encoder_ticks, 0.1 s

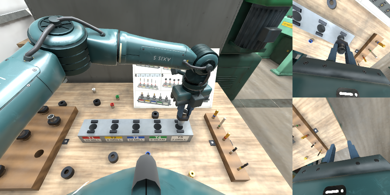R joints 110 106 -101 120 -91 100 -151, 281 -479 168, 0 -1 -100, -25 -97 1, 39. L joints 103 -11 -103 75 -73 78 -82, 399 -140 152, 0 -1 -100, 26 -97 0, 24. Torso joints 435. Base. Head 0 44. Camera 112 0 507, 72 0 -69, 0 -100 0
3300,3251,901,3412,1016,3188,327,39,3219,1926,876,2905,1213,2940,1115,24,435,0,0,2048,2048,2548

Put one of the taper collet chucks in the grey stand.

3300,3252,902,3413,1016,3188,328,39,3214,1930,872,2911,1208,2934,1118,13,435,0,0,2048,2048,2548
